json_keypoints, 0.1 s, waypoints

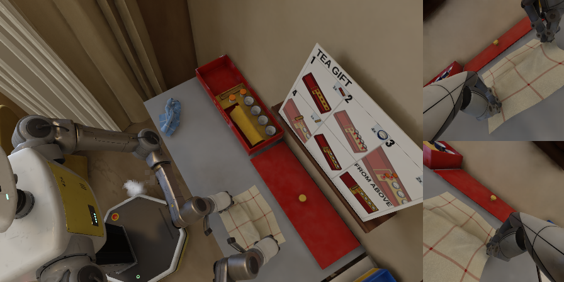R 579 -381 51, 0 0 -100, 100 1 0, 0, tips 17 43 135, 23 53 135, 6 54 135, -12 52 132. L 522 -177 18, 0 0 -100, -100 -1 0, 0, tips 18 -45 134, 26 -52 135, 7 -51 135, -11 -52 132. Base. Camera 448 -347 1169, 14 37 -92, 88 -48 -6
{"right": {"points": [579.2, -380.8, 170.5, 569.1, -380.7, 50.5, 589.1, -380.5, 50.5], "thumb": [17.3, 43.4, 134.8], "index": [22.8, 53.3, 135.3], "middle": [6.3, 54.1, 135.1], "ring": [-11.5, 51.6, 131.7]}, "left": {"points": [522.1, -177.8, 137.7, 511.9, -177.5, 17.7, 531.9, -177.3, 17.7], "thumb": [17.6, -44.6, 134.1], "index": [26.1, -51.6, 134.8], "middle": [6.5, -51.4, 134.8], "ring": [-11.4, -51.7, 131.6]}, "base": [0.0, 0.0, 0.000]}

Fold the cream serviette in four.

{"right": {"points": [580.1, -380.8, 170.6, 569.2, -381.0, 50.7, 589.2, -380.7, 50.6], "thumb": [20.0, 66.3, 124.9], "index": [21.1, 39.1, 129.4], "middle": [5.7, 48.8, 132.4], "ring": [-11.5, 51.9, 131.7]}, "left": {"points": [512.3, -177.1, 136.6, 502.1, -177.2, 16.6, 522.1, -177.1, 16.6], "thumb": [17.6, -44.6, 133.1], "index": [26.1, -56.7, 135.8], "middle": [6.3, -53.6, 135.2], "ring": [-11.4, -55.1, 131.7]}, "base": [-0.5, -0.7, 0.000]}
